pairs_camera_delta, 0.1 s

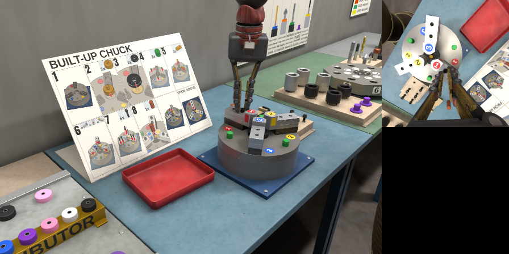R 137 -65 878, -1 88 47, -100 -4 7, 11. Camera 507, 1 -88 -47

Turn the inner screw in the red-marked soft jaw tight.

position x=-1 y=+0 z=-2 rotation rx=+0.1 ry=+0.4 rz=+0.6 grip=+6
